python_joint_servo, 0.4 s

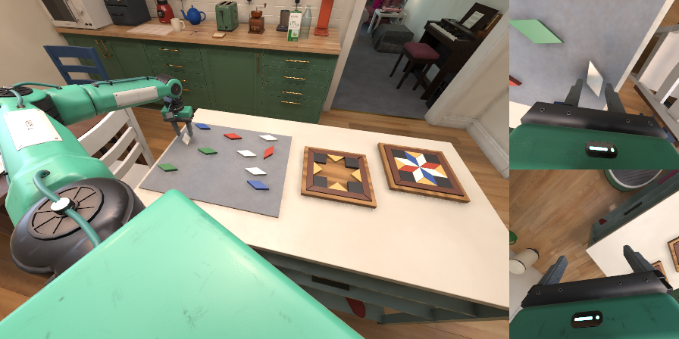R joints -7 119 13 111 119 -84 25, 458 -459 309, 0 0 -100, 0 100 0, 110. L joints 88 89 -102 85 91 -77 30, 453 696 51, 0 0 -100, -57 82 0, 44. Torso joints 642. Base. Head 38 49. Camera 115 48 579, 52 40 -76, 61 -79 0
right.servo_j([-0.116, 2.079, 0.221, 1.940, 2.073, -1.468, 0.430])
right.gripper.move(0.110)
left.servo_j([1.537, 1.560, -1.773, 1.487, 1.593, -1.338, 0.528])
left.gripper.move(0.044)
torso.move(0.642)
base.move(0.000, 0.000, 0.000)
head.move(0.655, 0.861)

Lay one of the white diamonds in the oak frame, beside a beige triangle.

left.servo_j([1.516, 1.551, -1.784, 1.479, 1.598, -1.307, 0.527])
head.move(0.654, 0.860)
